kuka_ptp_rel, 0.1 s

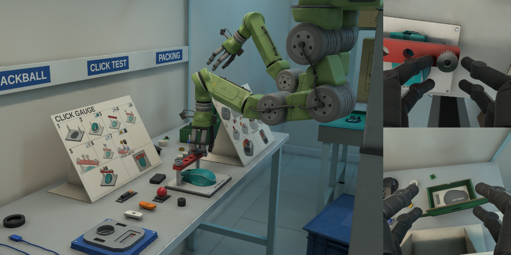R joints 22 -1 77 67 58 -129 126, 603 -352 365, 67 -6 -74, -9 -100 0, 74, tips 18 -45 146, 18 45 147, -18 45 147, -18 -45 147. L joints -18 -23 87 42 50 -134 162, 467 73 100, 0 0 -100, 8 -100 0, 36, tips 18 25 146, 18 -26 147, -18 -25 147, -18 25 147. Torso joints 714. Base. Camera -142 1380 562, 43 -86 -25, -89 -45 1

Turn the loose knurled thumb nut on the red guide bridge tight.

R: GRIP(74.6)
L: GRIP(27.8)
L: SET_thumb({thumb_x 0.0, thumb_y -3.0, thumb_z 0.0})
L: SET_index({index_x 0.0, index_y 2.0, index_z 0.0})
L: SET_middle({middle_x 0.0, middle_y 2.0, middle_z 0.0})
L: SET_ring({ring_x 0.0, ring_y -3.0, ring_z 0.0})
